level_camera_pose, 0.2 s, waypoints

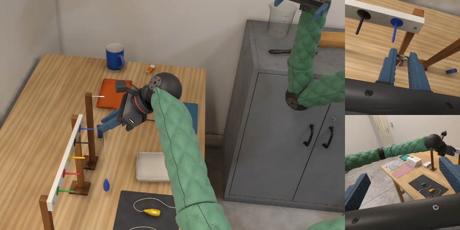R 396 518 1140, -57 7 -82, -82 1 57, 110. L -127 779 887, -75 66 5, 7 0 100, 19. Camera 1879, 5 64 77, 100 -7 0
R599629535443507418418501557110 L468695472425566505507500600019

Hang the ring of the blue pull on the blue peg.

L466695468426567505507500600012
